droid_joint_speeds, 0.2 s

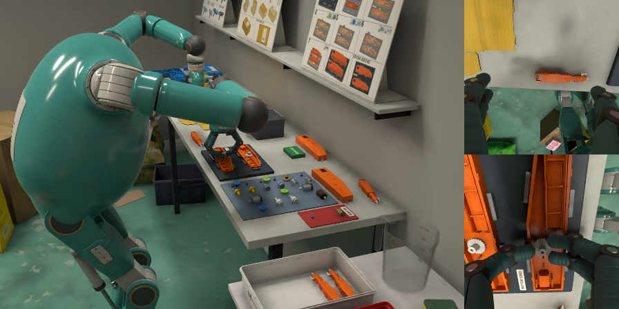R joints 89 34 -73 110 74 -89 -88, 386 2 23, 0 2 -100, -100 -1 0, 14, tips 0 -16 130, 12 14 131, -12 15 131. L joints 87 90 -70 132 -88 80 -26, 368 273 106, -1 0 -100, 0 -100 0, 126, tips 0 75 145, 12 -74 147, -12 -74 147. Torso joints 431. Base. Camera -22 -1415 661, 27 88 -39, 95 -30 -2

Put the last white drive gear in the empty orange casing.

[-0.02, -0.01, -0.02, -0.02, -0.03, 0.02, -0.01, 1.00, 0.000, 0.000, 0.000, 0.000, 0.000, 0.000, 0.000, 0.000, 0.000, 0.00, 0.00, 0.00, 0.00, 0.00, 0.00, 0.00, 0.00, 0.000, 0.000, 0.000, 0.000, 0.000, 0.000, 0.000, 0.000, 0.000, 0.000, 0.000, 0.000, 0.00]
